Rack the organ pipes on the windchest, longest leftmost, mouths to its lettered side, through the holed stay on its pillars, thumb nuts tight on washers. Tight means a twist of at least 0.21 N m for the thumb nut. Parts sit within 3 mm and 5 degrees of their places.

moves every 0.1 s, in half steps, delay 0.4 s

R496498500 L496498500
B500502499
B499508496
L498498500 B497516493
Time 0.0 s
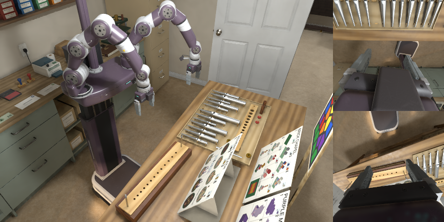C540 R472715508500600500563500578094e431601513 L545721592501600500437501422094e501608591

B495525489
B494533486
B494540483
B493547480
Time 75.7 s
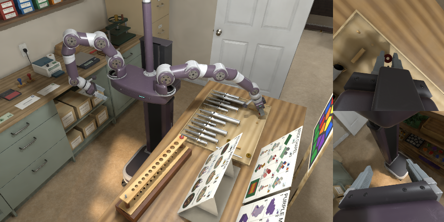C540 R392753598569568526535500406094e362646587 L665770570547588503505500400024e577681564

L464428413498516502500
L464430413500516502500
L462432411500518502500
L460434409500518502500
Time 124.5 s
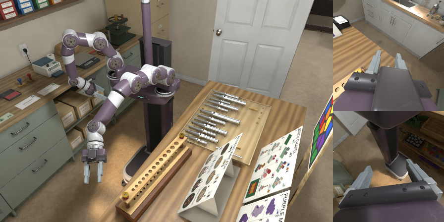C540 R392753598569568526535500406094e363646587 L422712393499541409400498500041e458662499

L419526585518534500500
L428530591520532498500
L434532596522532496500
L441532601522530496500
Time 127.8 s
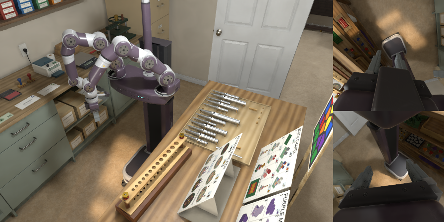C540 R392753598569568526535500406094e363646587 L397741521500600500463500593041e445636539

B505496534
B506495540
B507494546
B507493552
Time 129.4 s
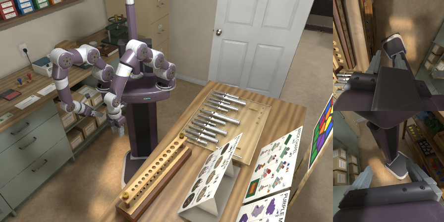C540 R390753546541568561583500444094e373646520 L439741486500600500416500554041e468636529

B513489588
B513489587
B513489585
B513490583
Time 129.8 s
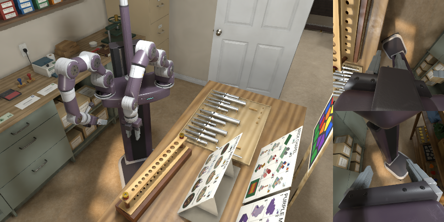C540 R399753526525568570594500467094e389646496 L462741480500600500405500531041e478636529

B512490580
B511490577
B511491573
B511492569
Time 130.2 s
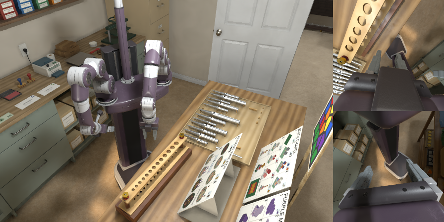C540 R413753509507568573600500491094e410646478 L484741480500600500400500507041e488636532

B510492564
B508492559
B507493553
B507494548
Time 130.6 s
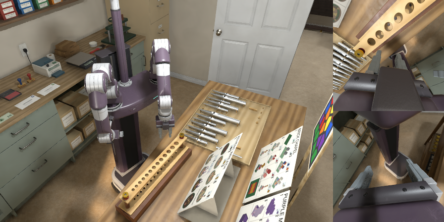C540 R425753499493568573599500510094e426646469 L501741484500600500401500488041e494636535

B507495542
B505495535
B504496528
B503497522
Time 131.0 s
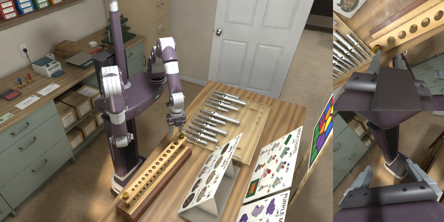C540 R439753491479568571596500528094e448646462 L516741491500600500405500470041e501636540

B502498515
B501499507
hold
hold
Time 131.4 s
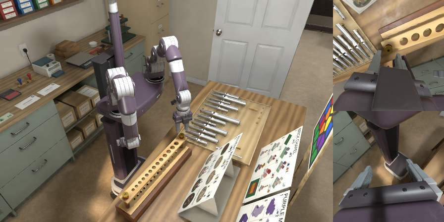C540 R446753489474568569593500536094e456646460 L523741495500600500407500462041e503636542

R500498500500500500460
R501492486496502498460
R501486468490502497460
R505478443484504495487e482468506 Le498500500
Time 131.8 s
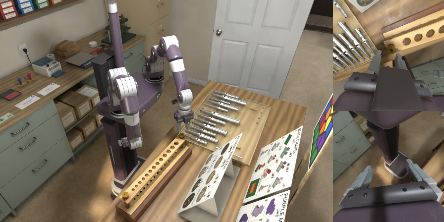C540 R447753488472568568593500538094e459646460 L524741496500600500408500460041e504636543

R507472421477506494500e479464508
R508470403473506492500
R509472393471506492500
R511474391471506492500
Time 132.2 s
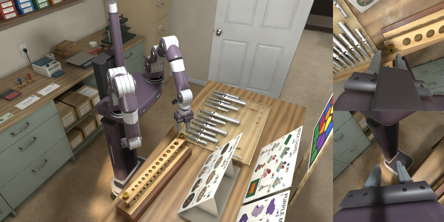C540 R448751483474571565593500536041e458644460 L524741496500600500408500460041e504636543

R511476391471506492500
R510480389469508493500
R510482387469508491500
R510484387469508491500
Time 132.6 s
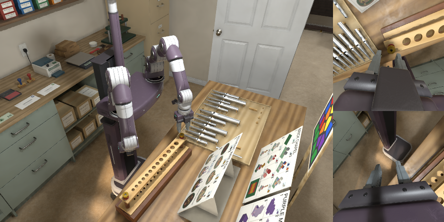C540 R450746462481583552595502532041e453636462 L524741496500600499408500460041e504636543

R510486387469508491500
R510490387467508493500
R510494387467506493500
R509498391469506491500
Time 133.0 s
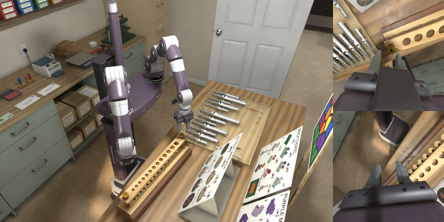C540 R452742438489593534597502526041e449634462 L524741496500600499408500460041e504636543

R508500401471506490500
R506500425477506494500
R506500453486504497500
R504500478492502499500
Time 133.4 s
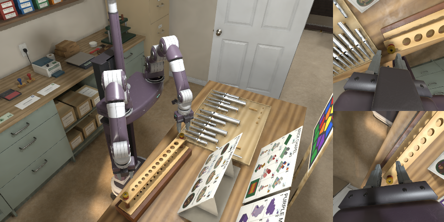C540 R454740414496599514598501521041e448636459 L524741496500600499408500460041e504636543

hold
hold
hold
hold
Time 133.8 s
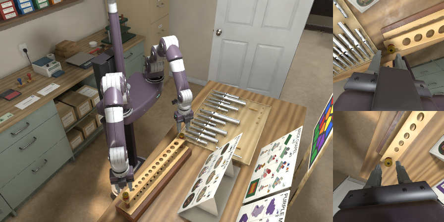C540 R455741400500600501599500517041e447640454 L524741496500600500408500460041e504636543

hold
hold
R501498506
hold
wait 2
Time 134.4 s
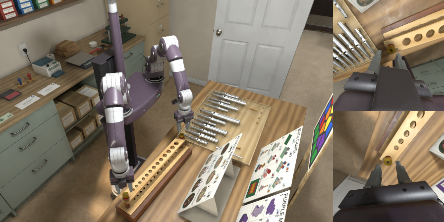C540 R455741399500600500599500517041e447640454 L524741496500600500408500460041e504636543

R498502502500454500500 L498502500500454500500
R498508502500408500500 L496506498500408500500
R496514502500388498500 L494512497500386498500
R496518502500386498500 L494514495500386498500
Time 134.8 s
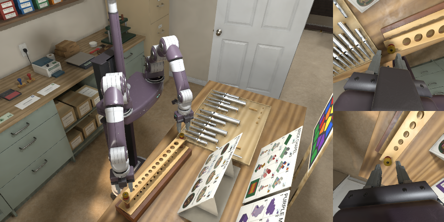C540 R455741400500600500599500517041e447640454 L524741496500600500408500460041e504636543

R496518502498386500500 L494516495500386500500
R498516502498386500500 L496516496498386500500
R498512502498386500500 L498514500498386498500
R498510502500386500500 L498512502500386498500
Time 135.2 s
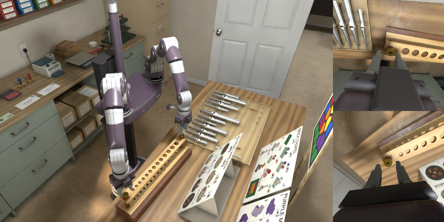C540 R455743400501600501570499571041e447641453 L523743495501600500449500414041e504637542

R498510502500386500500 L498510504500386500500
R498510502498386500500 L498510504498386500500
R498510504498388500500 L500510502498386500500
R498508504500388500500 L500510502500386500500
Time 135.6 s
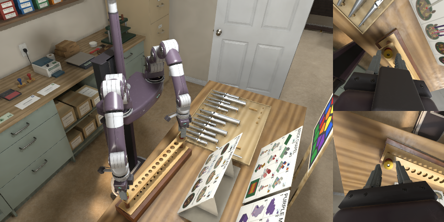C540 R455747400500600501484499599041e447644452 L523747493501600500539500408041e504640539

R500508502500386500500 L500508502500386500500
R500506502500394500473 L498506502500394498473
R498502504498432500500 L498502502500432498500
L498500504
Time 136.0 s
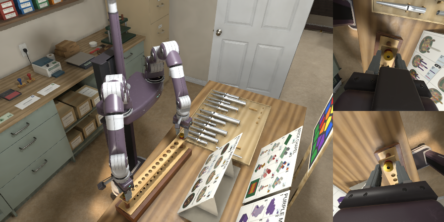C540 R455750400499600501417499556041e447646451 L523749494500600500594500466041e505642538

L500500504500496500500
R498498504
hold
hold
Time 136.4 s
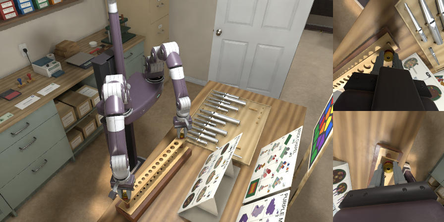C540 R455751399499600500400499508027e448646451 L523750493500600500599500516027e505642538

R498498504502546500500 L500500504500544500500
R498498504500592500500 L500500504500586500500
R498498504500614500500 L500500504498606500500
R498498504500616500500 L500500504498610500500
R498498504500614500500 L500498504500610500500
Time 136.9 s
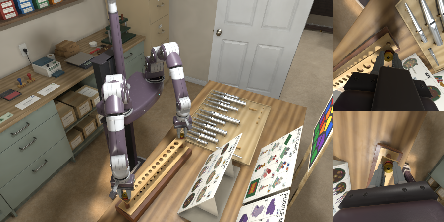C540 R455751399499600500401499511027e448646451 L523750493500600500599500514026e505642538

R500498502500614500500 L500498504500608500500
R500498502500614500500 L500498502500608500500
R500498502500616500500 L500498502500610500500
R500498502500616500500 L500498502500610500500
